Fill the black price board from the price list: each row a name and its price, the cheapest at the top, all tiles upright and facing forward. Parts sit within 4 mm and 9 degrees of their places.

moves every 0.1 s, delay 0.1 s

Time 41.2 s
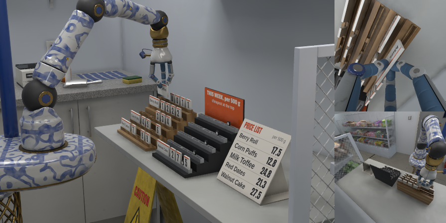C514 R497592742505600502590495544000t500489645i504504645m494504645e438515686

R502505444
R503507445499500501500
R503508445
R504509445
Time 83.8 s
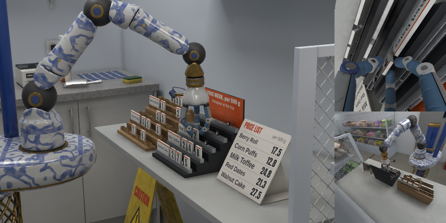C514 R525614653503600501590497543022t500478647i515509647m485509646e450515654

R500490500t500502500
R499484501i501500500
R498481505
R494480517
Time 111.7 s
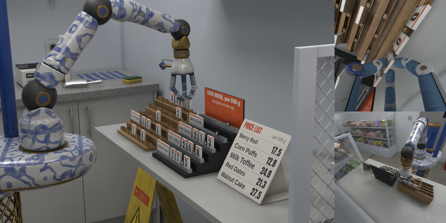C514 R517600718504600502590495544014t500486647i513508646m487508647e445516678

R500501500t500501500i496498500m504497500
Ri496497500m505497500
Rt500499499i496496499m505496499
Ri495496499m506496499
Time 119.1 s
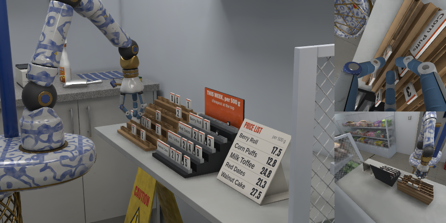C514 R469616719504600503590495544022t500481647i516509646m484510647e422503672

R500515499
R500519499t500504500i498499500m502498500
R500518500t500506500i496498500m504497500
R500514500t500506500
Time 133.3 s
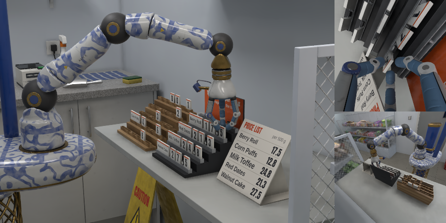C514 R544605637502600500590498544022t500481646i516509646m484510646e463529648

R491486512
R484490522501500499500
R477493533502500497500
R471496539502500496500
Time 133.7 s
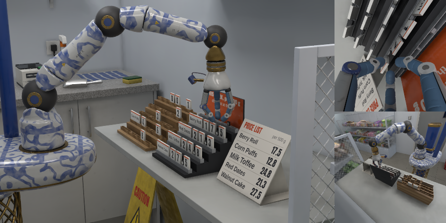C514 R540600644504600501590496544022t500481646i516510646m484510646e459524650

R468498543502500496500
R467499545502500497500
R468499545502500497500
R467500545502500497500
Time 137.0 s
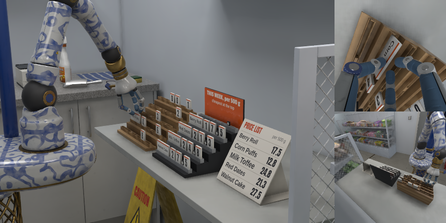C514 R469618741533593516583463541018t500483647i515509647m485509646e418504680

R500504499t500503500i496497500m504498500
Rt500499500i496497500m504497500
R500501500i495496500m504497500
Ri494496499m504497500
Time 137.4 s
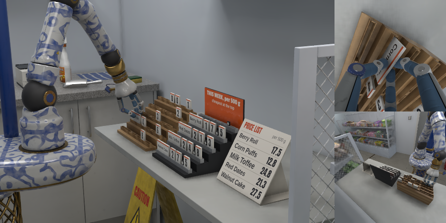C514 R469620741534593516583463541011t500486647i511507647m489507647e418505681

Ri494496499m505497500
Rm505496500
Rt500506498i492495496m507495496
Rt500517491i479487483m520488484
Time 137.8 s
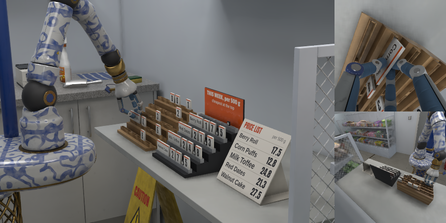C514 R469620741534593516583463541006t500484647i507505648m493505648e418505681

Rt500527483i468481469m531482470
Rt500530479i465480463m534480465
R501499500t500529480i466480464
R501495500i466480465
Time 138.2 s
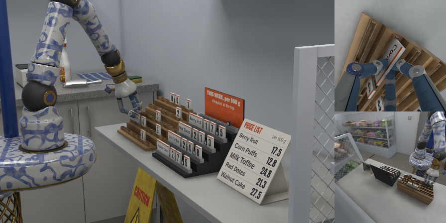C514 R469620741533593516583463541001t500487645i505503646m495503646e418505681

R501489500t500528481
R501482500
R502477498
R507473491m533481467
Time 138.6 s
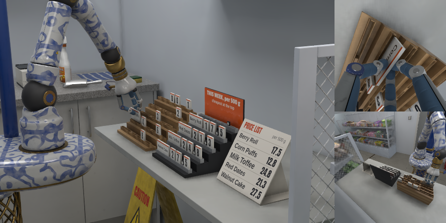C514 R469616741533593516583463541000t500487645i505503646m495503646e417504679

R515472482500500501500
R525475472499500502500
R532479465
R536482462499500502500
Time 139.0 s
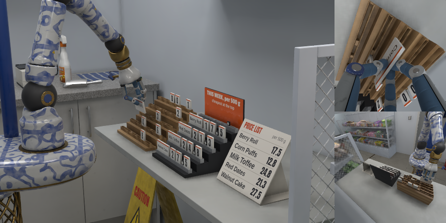C514 R475605734532593516584464541000t500487645i505503646m495503646e414501671

R538484461499501502500
R539487462
R539488462499500501500
R539489461498500502500
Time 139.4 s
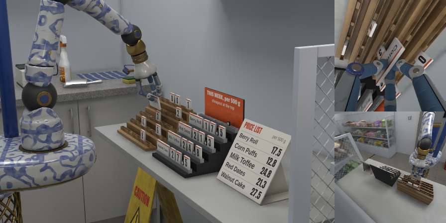C514 R491599719530594515585466541000t500487645i505503646m495503646e416500665

R539490462
R539491463499500501500
R540491462499500501500
R541492462499500501500
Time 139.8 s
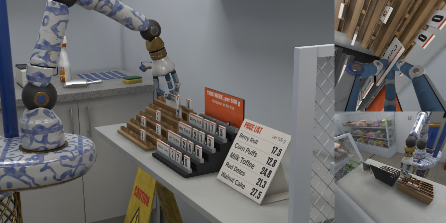C514 R507594703527595514586469542000t500487645i505503646m495503646e422502663

R541494463499501501500
R539496464499501501500
R537498467498500501500
R532502473499500501500
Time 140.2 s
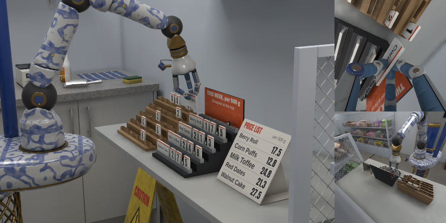C514 R524592687525596513587472542000t500487645i505503646m495503646e433506661

R525507480
R514509489
R505509496
R501506500
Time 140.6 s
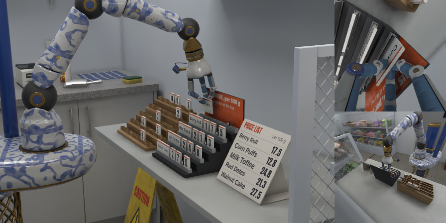C514 R534594679523596512587474542000t500487645i505503646m495503646e442510659

R500502500499500500500
hold
hold
hold
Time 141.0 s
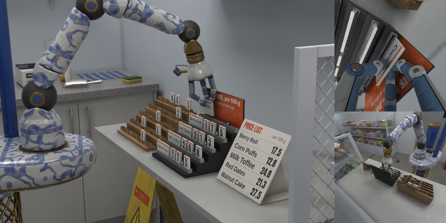C514 R535596678524597511587474542000t500487645i505503646m495503646e443511660

hold
R499502500501500499500
R499505499502499498500
R500506499
R500507499t500528482i467480466m532481468
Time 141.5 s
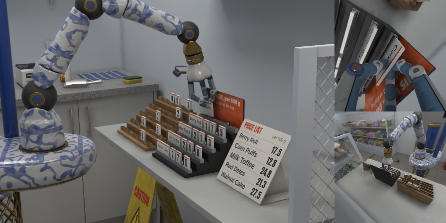C514 R534597678525596513586472542000t500487645i505503646m495503646e443510659

R500508500t500522487i474485477m525486478
R500508500t500508496i493496493m507496493
R500507500t500498501i507504500m493504501
R500505500t500497501i509504501m492504501
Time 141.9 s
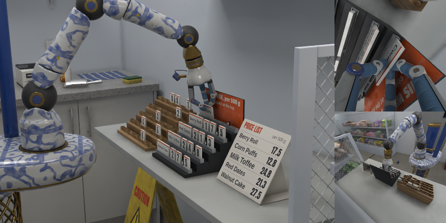C514 R535600678525596513586472542002t500487645i505504646m494504645e443511659

Rt500497501
R500500500i505502501m495502501
R500500500501500498500
R500500500503500495500t500501500
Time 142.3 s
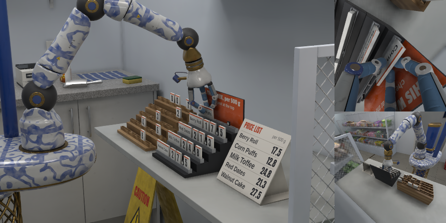C514 R535601678525596513586472542015t500484647i513507647m487507646e444511659

R500499500504500492500t500501500
R500499500505500490500t500497500i503502500m497503500
R500499499504500492500m496503500
R500500499502500495500
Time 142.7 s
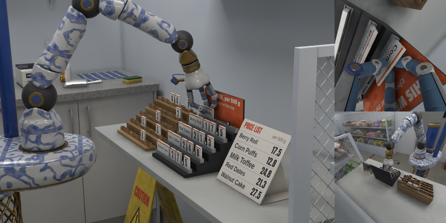C514 R535601678535592518583461541017t500483647i514508646m486507646e440509657

R500500500m498503501
hold
R499495500
R498490499
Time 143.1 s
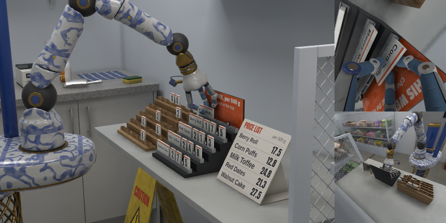C514 R535601678539590519581456540023t500481647i517509646m483509647e438508656

R496484498
R495481499m501500500
R491479507m501499500
R487478518500500501500
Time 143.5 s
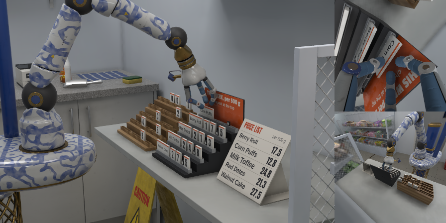C514 R533595678539590519581456540023t500481647i517509646m483511647e435506656

R482480533499500503500
R480483544498500503500
R481488549498500503500
R483493547498500503500
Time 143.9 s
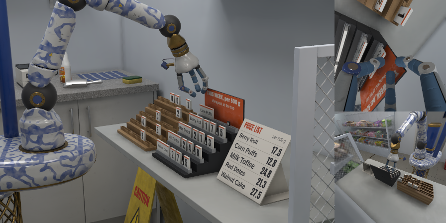C514 R527587690537591518582459540023t500481647i517509646m484510647e429504660

R489502538
R494509528500500502500
R497512516
R500511506
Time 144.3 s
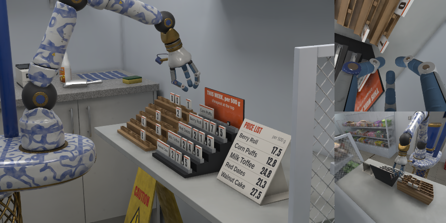C514 R521588707533593516583463541023t500481647i517509646m484510647e430505665

R500507501
hold
hold
hold
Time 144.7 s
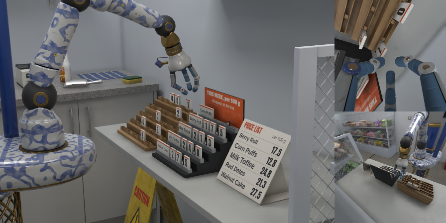C514 R521590708533593517583463541023t500481647i517509646m484510647e430505666

R500504499
R500510499500499500500
R500516499
R500520499t500503500i498499500m503498500
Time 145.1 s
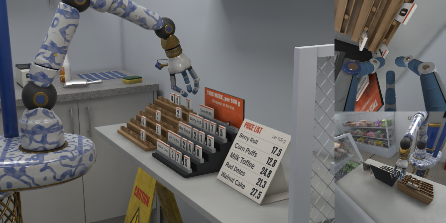C514 R521593708533593517583463541023t500481647i517509646m484510647e431505666

R499518500t500505500i496498500m505497500
R500514500t500505500i496498500m505497500
R500509500t500505500i496498500m505497500
R500505500t500505500i496498500m505497500
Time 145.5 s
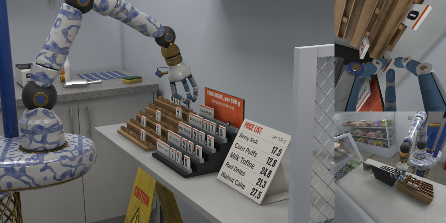C514 R521600708533593517583463542014t500485647i513508647m488508647e433506666

Rt500499500i495497500m505496499
Ri495496500m506495499
Ri495496499m506495498
Ri494496499m505496499
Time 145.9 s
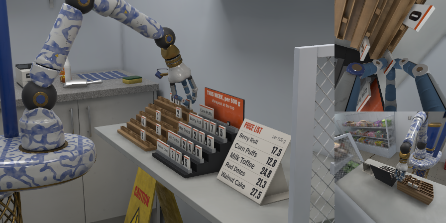C514 R521601708533593517583463542008t500485647i509506647m493505648e434506667

Rt500507497i492495495m508495495
Rt500519490i479487484m521487483
Rt500528482i468481470m532481469
Rt500530479i466480465m534480464
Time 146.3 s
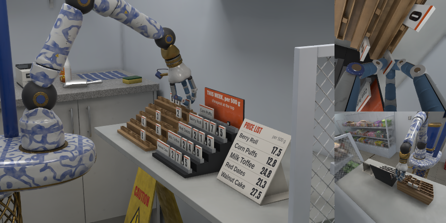C514 R521601708533593517583463542002t500486646i506504646m495503646e434506667

Ri467481466m534480465
R501499500t500529481
R501495500
R501490500
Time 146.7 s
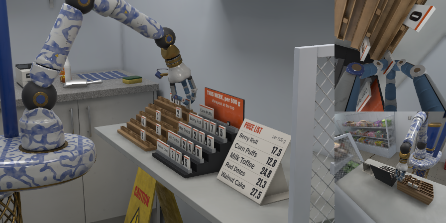C514 R521601707533593517583463542000t500487645i505504646m496503646e434506667

R500483500
R501478498
R503476489499500500500i467481467
R506477479499500501500
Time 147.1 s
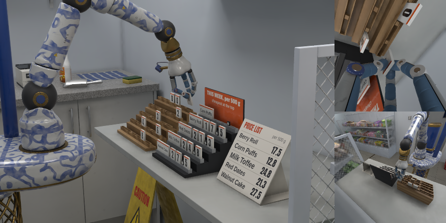C514 R521593707533593517583463542000t500487645i505503645m496503646e431505666

R511481467499500502500
R516486457499500503500
R520491452498501503500
R522495451498501503500
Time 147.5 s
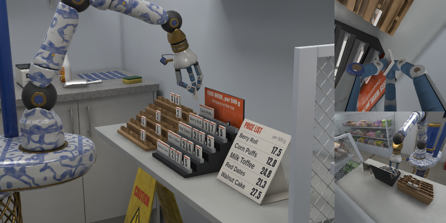C514 R526586692530594515584466542000t500487645i505503645m496503646e431505662

R523498451498500503500
R524501452499500503500
R524507455499500503500
R522512462499501502500
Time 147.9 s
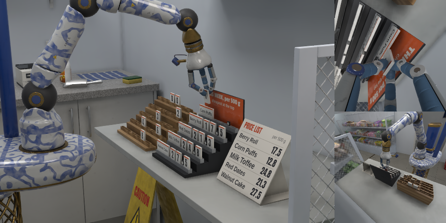C514 R536586672526596513586471542000t500487645i505503645m496503646e439508657

R517518474499501501500
R511521485499500501500
R505519493
R502513498
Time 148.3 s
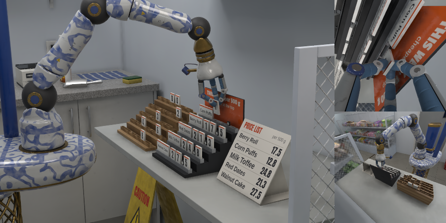C514 R542593662523596512587474542000t500487645i505503645m496503646e448514653

R500506500
hold
hold
hold
R500501500499501500500
